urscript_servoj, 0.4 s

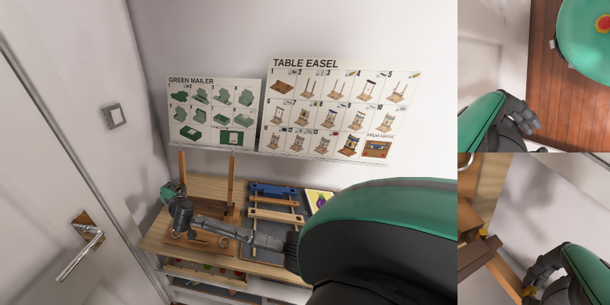R joints 19 23 -40 101 -30 -54 -33, 575 -166 986, 72 -67 -18, 62 74 -27, 12, tips 14 33 124, 24 58 125, 6 61 125, -10 43 56, -22 42 51. L joints -12 9 5 33 -2 -25 -4, 4 360 482, -68 16 -72, -73 -9 67, 25, tips 15 -27 124, 21 -67 126, 4 -66 125, -12 -68 122, -27 -70 109. Torso joints 371. Base. Head -36 31. Camera 83 -53 1451, 68 -50 -53, -59 -81 1
servoj([0.3248, 0.4071, -0.6965, 1.7703, -0.5290, -0.9391, -0.5782]) # right
rq_move(224) # right
set_thumb([0.014, 0.033, 0.124]) # right
set_index([0.024, 0.058, 0.125]) # right
set_middle([0.006, 0.061, 0.125]) # right
set_ring([-0.010, 0.043, 0.056]) # right
set_little([-0.022, 0.042, 0.051]) # right
servoj([-0.2109, 0.1643, 0.0938, 0.5713, -0.0274, -0.4398, -0.0715]) # left
rq_move(189) # left
set_thumb([0.015, -0.027, 0.124]) # left
set_index([0.021, -0.067, 0.126]) # left
set_middle([0.004, -0.066, 0.125]) # left
set_ring([-0.012, -0.068, 0.122]) # left
set_little([-0.027, -0.070, 0.109]) # left
set_torso([0.371])
set_base([0.000, 0.000, 0.0000])
set_head([-0.6268, 0.5417])

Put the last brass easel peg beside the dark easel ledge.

rq_move(199) # right
set_thumb([0.015, 0.028, 0.124]) # right
set_index([0.024, 0.065, 0.125]) # right
set_middle([0.006, 0.066, 0.126]) # right
set_ring([-0.010, 0.041, 0.061]) # right
set_little([-0.022, 0.040, 0.056]) # right
rq_move(188) # left
set_thumb([0.015, -0.026, 0.124]) # left
set_index([0.021, -0.067, 0.125]) # left
set_head([-0.6254, 0.5422])
